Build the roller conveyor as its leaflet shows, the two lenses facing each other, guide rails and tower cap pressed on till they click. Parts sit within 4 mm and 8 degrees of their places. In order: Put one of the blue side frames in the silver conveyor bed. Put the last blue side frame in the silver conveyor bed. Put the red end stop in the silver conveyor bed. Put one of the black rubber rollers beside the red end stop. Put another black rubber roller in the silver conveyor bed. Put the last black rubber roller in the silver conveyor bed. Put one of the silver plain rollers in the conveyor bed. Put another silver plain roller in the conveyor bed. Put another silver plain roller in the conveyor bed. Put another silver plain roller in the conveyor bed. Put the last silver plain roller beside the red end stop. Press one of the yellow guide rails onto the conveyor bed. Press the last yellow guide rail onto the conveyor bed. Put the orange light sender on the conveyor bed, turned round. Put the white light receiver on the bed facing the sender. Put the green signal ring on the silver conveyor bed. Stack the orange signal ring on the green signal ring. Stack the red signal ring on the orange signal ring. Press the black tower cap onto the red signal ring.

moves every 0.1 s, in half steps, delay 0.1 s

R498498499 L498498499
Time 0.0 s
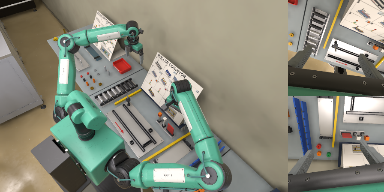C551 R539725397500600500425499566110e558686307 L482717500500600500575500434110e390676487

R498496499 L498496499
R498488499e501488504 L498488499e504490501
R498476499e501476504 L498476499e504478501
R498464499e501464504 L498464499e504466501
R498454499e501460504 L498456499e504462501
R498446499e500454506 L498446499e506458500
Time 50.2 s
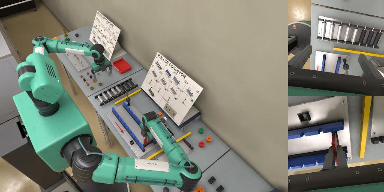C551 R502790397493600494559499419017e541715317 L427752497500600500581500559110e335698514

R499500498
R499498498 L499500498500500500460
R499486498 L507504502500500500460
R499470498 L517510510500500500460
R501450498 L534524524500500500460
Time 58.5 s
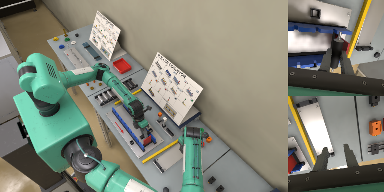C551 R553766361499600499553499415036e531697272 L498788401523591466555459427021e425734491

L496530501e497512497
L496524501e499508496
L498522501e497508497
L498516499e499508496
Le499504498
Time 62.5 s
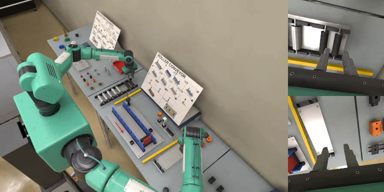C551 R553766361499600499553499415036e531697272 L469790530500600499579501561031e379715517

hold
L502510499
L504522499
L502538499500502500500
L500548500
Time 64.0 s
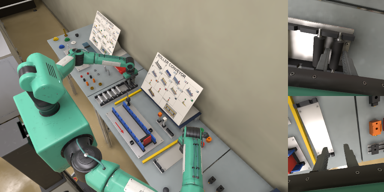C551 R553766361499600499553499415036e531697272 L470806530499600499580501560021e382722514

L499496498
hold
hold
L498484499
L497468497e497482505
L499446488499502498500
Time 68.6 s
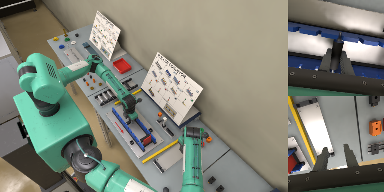C551 R553766361499600499553499415036e531697272 L474797434500600500560500420021e413726503

L498500501500500500510
L498500501500500500507
hold
hold
L496490499
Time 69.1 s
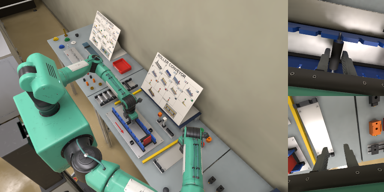C551 R553766361499600499553499415036e531697272 L474797434499600500560500420028e413726503

L496476499
L493458504500498500500
L484442511e491464519
L465438531500488500503
L438448559500470500500
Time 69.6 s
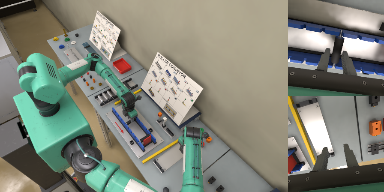C551 R553766361499600499553499415036e531697272 L473790435499600500561500420028e412722505

L420462587498452501500
L420474606500440500500
L427484618500434500500e367472537
L439490625500430500500e371468528
L457496628500430500500
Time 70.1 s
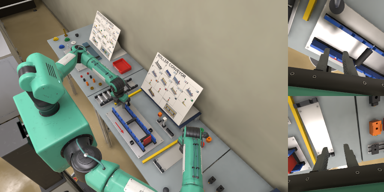C551 R552766361500600499553499415036e531697272 L456781457500600499588500453031e384715516

L471500635501430502500
L486504637501432502500
L501508639500432500500
L515512635500432500500
L531516634502430499500e513500501
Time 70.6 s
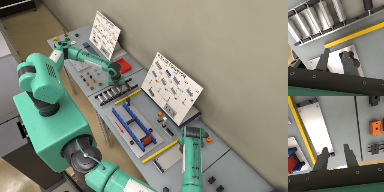C551 R552766361500600499553499415036e531697272 L450781492499600499599501513031e361710518

L542522621502438499500e534504501
L551526606502452499500
L545530579502468499500
L529528546
L514520519502496499500
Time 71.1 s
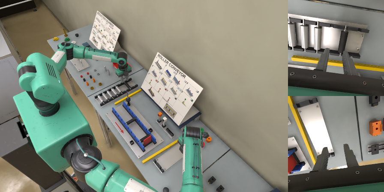C551 R553766361499600499553499415036e531697272 L460789523499600499580502560031e370713518

L505508505
hold
hold
hold
L499500498
hold
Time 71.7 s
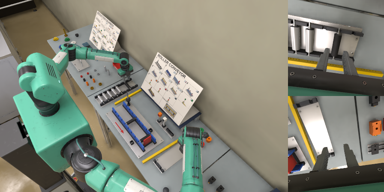C551 R553766361500600499553499415036e531697272 L462791524499600499580501560031e371714518

L499500496
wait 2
L499498498
hold
L499500498
L498510499
L498522499
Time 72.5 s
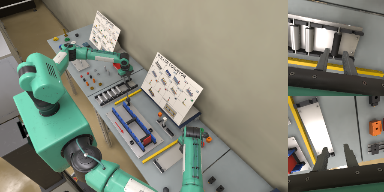C551 R553766361499600499553499415036e531697272 L462791524499600499580501560031e371714517

L498536499
L500544500
L500544500
L498538501
L498528499e510508497
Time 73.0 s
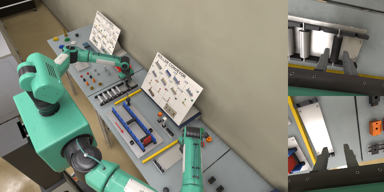C551 R553766361499600499553499415036e531697272 L462801524499600499580501560031e373718516

L498522499
hold
hold
L499498498
L498498499501500498469
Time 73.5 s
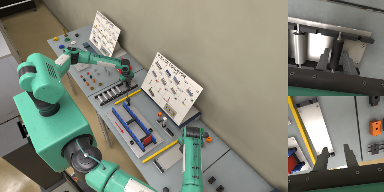C551 R553766361499600499553499415036e531697272 L462806524499600499580501560031e374720516

hold
L498498501500500500500
hold
hold
hold
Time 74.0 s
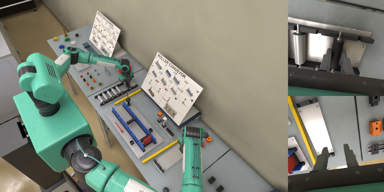C551 R553766361499600499553499415036e531697272 L462806524500600499580501560021e374720516

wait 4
L498484499
L496468499
L491448496
L482438488500506500500
L460438470500522500500
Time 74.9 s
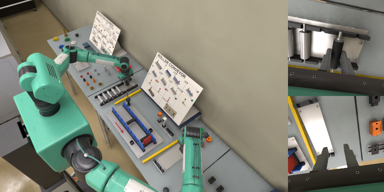C551 R553766361499600499553499415036e531697272 L460797523500600500581500559021e370716517

L438444451500540500500e440466507
L430454435500556500500e437468503
L430462422498564501500e442476500
L439470409499568502500e454484498
L450474404499568502500e468488498
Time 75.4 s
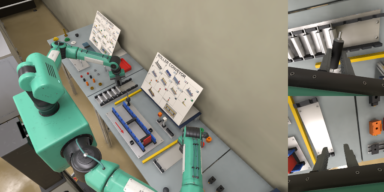C551 R552766361499600499553499415036e531697272 L445785506500600500599500515021e354709518

L467478397501570502500e492494500
L482484393500568500500e515500502
L500488390498568501500
L517490391498568501500
L533496395501568502500
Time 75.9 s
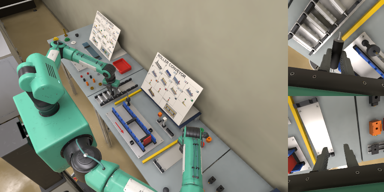C551 R552766361500600499553499415036e531698272 L442781482500600500592500460021e355708518

L545502402500566500500
L553512415498556501500e606524491
L554520427498544501500e597520490
L540522451500526500500
L522520475499512498500
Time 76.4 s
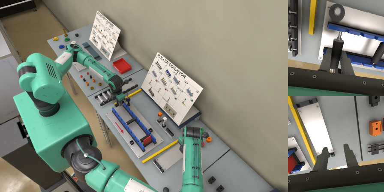C551 R553766361499600499553499415036e531697272 L455785459499600499561500421021e383715516

L506514490
hold
hold
hold
L499510502
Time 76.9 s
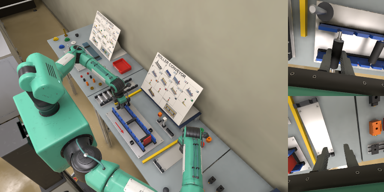C551 R552766361500600499553499415036e531697272 L456787458500600499560499420021e384717516

L497522503
L496528501
L498526501
L498524501
L498522501
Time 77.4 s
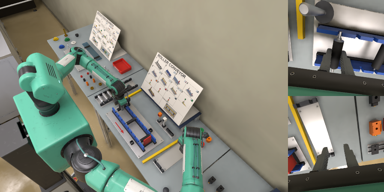C551 R553766361499600499553499415036e531697272 L456793458499600499560499420021e384719515

L498520501
L498518499
hold
hold
hold
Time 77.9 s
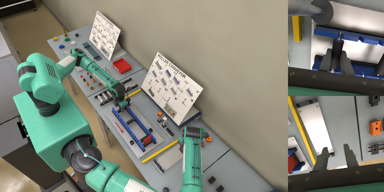C551 R553766361499600499553499415036e531697272 L456797458499600499560499420021e384722514

L498500501501500502510
L498500501501500502507
hold
hold
L498490499
L498478499
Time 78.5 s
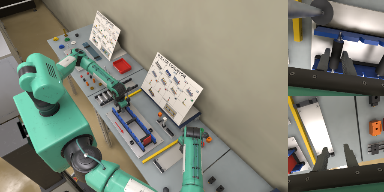C551 R553766361499600499553499415036e531697272 L456797458499600499560500420028e385722514

L496462501499498498500
L493444506500494500500e494470510
L488438516502484499503e487464512
L482448526500470500500
L472462539500456500500
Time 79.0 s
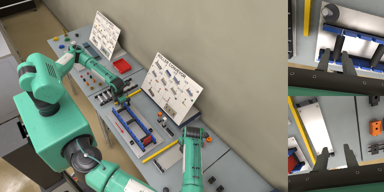C551 R553766361499600499553499415036e531697272 L455785460499600500566500425031e383716516

L465472551500444500500
L460482559500436500500
L459490561500434500500
L459494561500434500500
L461498561500434500500
